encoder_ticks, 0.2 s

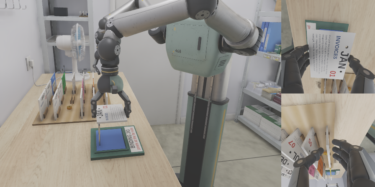R joints 36 129 -69 116 -42 34 -55, 247 -563 114, 18 30 -94, -86 51 0, 22, tips 0 -21 145, 23 19 146, 0 19 147, -23 19 147. L joints 115 0 -122 75 -66 32 -46, 585 -1 132, 0 2 -100, 86 -51 -1, 100, tips 0 62 145, 23 -56 147, 0 -56 147, -23 -56 147. Torso joints 775. Base. Camera 1026 614 485, -65 -68 -34, -73 68 3
2457,3521,1260,3370,1572,2438,1420,22,0,-21,145,23,19,146,0,19,147,-23,19,147,3351,2044,656,2902,1298,2407,1526,100,0,62,145,23,-56,147,0,-56,147,-23,-56,147,775,0,0,2048

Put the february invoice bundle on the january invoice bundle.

2458,3512,1246,3371,1582,2422,1420,22,0,-22,145,23,19,147,0,19,147,-23,19,147,3349,2034,650,2888,1297,2410,1519,85,0,50,147,23,-48,147,0,-49,148,-23,-49,148,775,0,0,2048
